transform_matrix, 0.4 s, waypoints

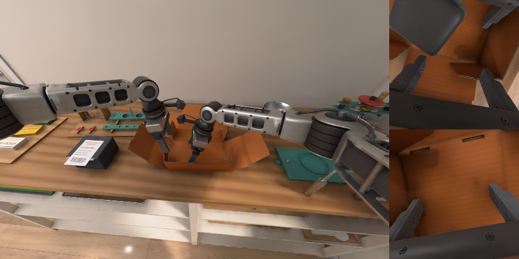R 492 17 24, 0 34 -94, 100 -2 -1, 100. L 485 102 96, -2 -18 -98, -100 1 2, 81. Base. Head 0 42. Camera 123 0 478, 74 0 -67, 0 -100 0
right matrix: 0.019 1.000 -0.001 0.492 0.940 -0.018 0.342 0.017 0.342 -0.007 -0.940 0.024; gripper: 0.100
left matrix: -0.002 -1.000 -0.018 0.485 -0.984 0.006 -0.178 0.102 0.178 0.018 -0.984 0.096; gripper: 0.081
base: 0.000 0.000 0.000
head: 0.001 0.735

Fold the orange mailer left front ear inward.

right matrix: 0.023 0.999 -0.047 0.472 0.984 -0.014 0.177 0.011 0.176 -0.050 -0.983 0.107; gripper: 0.108
left matrix: -0.004 -1.000 -0.002 0.483 -0.985 0.004 -0.172 0.103 0.172 0.001 -0.985 0.084; gripper: 0.082
